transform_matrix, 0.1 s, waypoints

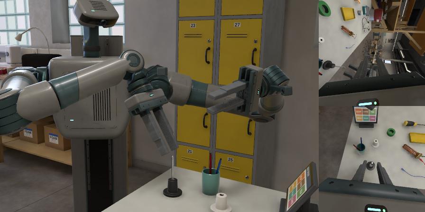R 433 262 132, 30 42 -86, 81 -59 -1, 40. L 486 370 267, 57 -81 -16, 26 -1 97, 30. Camera 1311 191 427, -98 5 -20, 5 100 1
right matrix: 0.511 0.806 0.297 0.433 0.688 -0.591 0.420 0.262 0.514 -0.011 -0.857 0.132; gripper: 0.040
left matrix: 0.780 0.259 0.569 0.486 0.591 -0.008 -0.807 0.370 -0.205 0.966 -0.159 0.267; gripper: 0.030

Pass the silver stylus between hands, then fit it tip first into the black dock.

right matrix: 0.520 0.804 0.289 0.420 0.692 -0.595 0.409 0.243 0.500 -0.012 -0.866 0.195
left matrix: 0.784 0.261 0.564 0.486 0.588 -0.018 -0.809 0.370 -0.201 0.965 -0.168 0.266
